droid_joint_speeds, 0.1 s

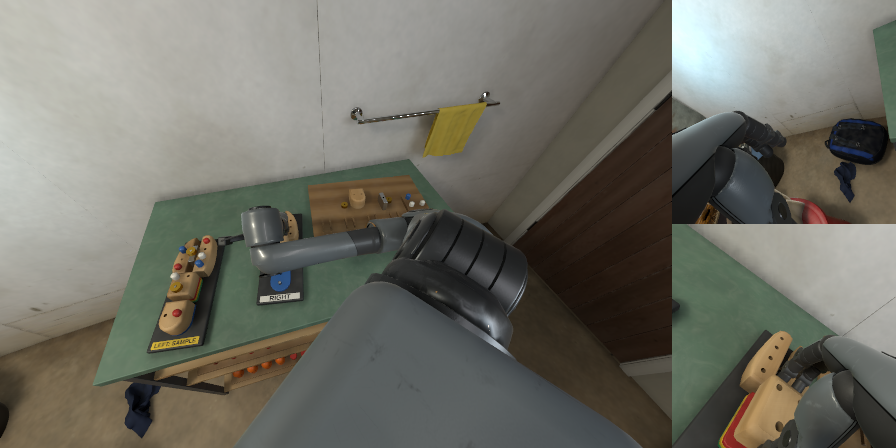R joints 9 50 -38 130 8 -103 94, 466 -255 96, 0 0 -100, 70 -71 -1, 63, tips 17 6 124, 27 86 125, 6 85 125, -14 43 56. L joints -10 63 45 133 75 -98 20, 414 443 356, 0 0 -100, -100 0 0, 96, tips 17 13 122, 29 -106 123, 6 -107 125, -18 -107 121. Torso joints 659. Base. Head -52 50. Camera 97 -61 629, 39 -51 -77, -79 -61 0

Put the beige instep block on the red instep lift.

[-0.07, -0.04, -0.11, -0.16, -0.13, 0.19, 0.06, 0.50, 0.000, 0.000, 0.000, 0.000, 0.000, 0.000, 0.000, 0.000, 0.000, 0.000, 0.000, 0.000, 0.00, 0.00, 0.00, 0.00, 0.00, 0.00, 0.00, 0.00, 0.000, 0.000, 0.000, 0.000, 0.000, 0.000, 0.000, 0.000, 0.000, 0.000, 0.000, 0.000, 0.001, 0.000, 0.000, 0.00, 0.00, 0.00]
